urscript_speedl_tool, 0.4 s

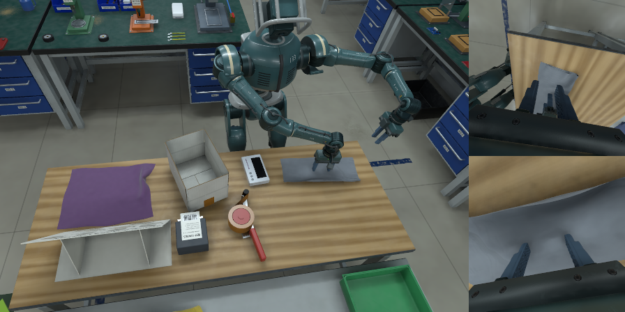R 486 1152 839, -2 100 0, -100 -2 -4, 64. L 711 993 905, -26 97 -2, 9 0 -100, 30. Base. Camera 1167, 4 79 61, 100 -5 0

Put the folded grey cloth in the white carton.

speedl(in_tool([-0.001, 0.002, 0.001, 0.01, 0.00, 0.00]), a=5) # right
rq_move(116) # right
speedl(in_tool([0.000, 0.000, 0.000, 0.00, 0.00, 0.00]), a=5) # left
rq_move(185) # left
set_base([0.000, 0.000, 0.000])
